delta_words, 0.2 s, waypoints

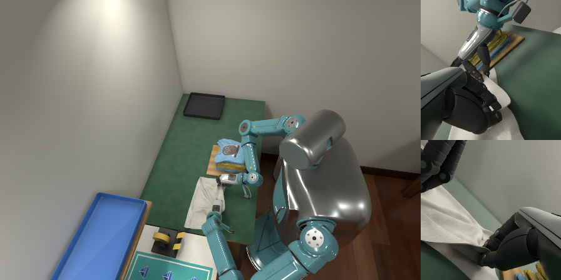R -8 1168 604, -43 89 16, -86 -46 22, 0, tips 15 38 126, 21 50 125, 4 48 126. L -15 1161 455, 2 98 21, -10 21 -97, 0, tips 16 -43 122, 22 -56 125, 4 -55 124. Base. Camera 1195, -4 78 62, 100 5 0

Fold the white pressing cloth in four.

R right 5 up 8 near 1 ccw 1 tipright 3t502522492i499487495m500495497 L right 0t501490496i499510496m500501500 B500500500
